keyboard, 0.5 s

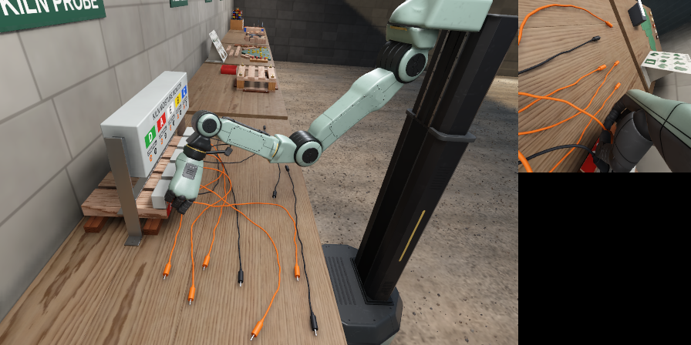R -210 553 677, -44 86 24, 3 28 -96, 0, tips 23 46 127, 25 64 129, 8 53 77, -13 51 68. Base. Camera 622, 3 53 85, 100 -6 0

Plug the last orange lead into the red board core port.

> a13 f1 w5 middle 0 1 -1
